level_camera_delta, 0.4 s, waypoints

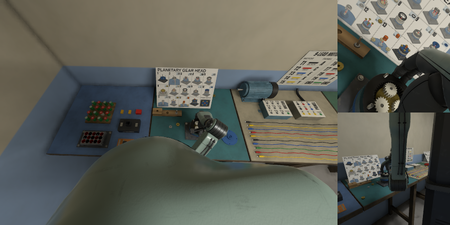R 195 729 334, 2 100 -1, 2 1 100, 102, tips 20 -5 150, 31 116 150, 8 116 150, -14 52 67. Base. Camera 1712, 0 86 51, 100 0 0

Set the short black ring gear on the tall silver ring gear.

R499501500500500500501t500499500i500501500m500501500r500500500
